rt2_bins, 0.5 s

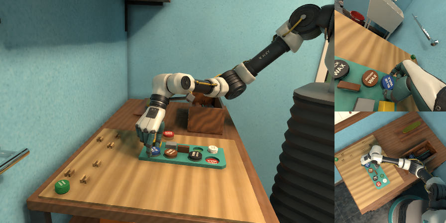R 497 -428 35, 0 0 -100, 93 36 0, 25, tips 15 19 124, 15 72 125, 6 45 63, -10 42 56, -22 41 51. Base. Camera 952 58 395, -69 -65 -32, -70 71 5

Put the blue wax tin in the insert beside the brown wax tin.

0 127 128 128 128 128 128 180 128 116 130 127 140 130 128 128 128 128 128 128 128 128 128 128 128 128
